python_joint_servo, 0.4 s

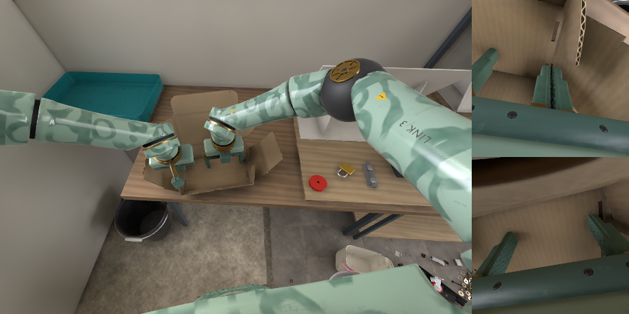R joints 92 2 -128 67 -103 58 -129, 531 -32 16, 12 0 -99, 2 -100 0, 99. L joints 98 19 -129 93 -127 56 -106, 513 110 43, 28 -2 -96, -1 100 -2, 3. Torso joints 319. Base. Head -9 54. Camera 142 -11 585, 58 -9 -81, -15 -99 0
right.servo_j([1.610, 0.030, -2.233, 1.170, -1.793, 1.019, -2.243])
right.gripper.move(0.099)
left.servo_j([1.718, 0.334, -2.252, 1.631, -2.225, 0.973, -1.849])
left.gripper.move(0.003)
torso.move(0.319)
base.move(0.000, 0.000, 0.000)
head.move(-0.151, 0.950)

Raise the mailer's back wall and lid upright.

right.servo_j([1.582, 0.016, -2.240, 1.131, -1.793, 1.014, -2.247])
right.gripper.move(0.100)
left.servo_j([1.695, 0.334, -2.253, 1.620, -2.235, 0.958, -1.836])
left.gripper.move(0.004)
torso.move(0.318)
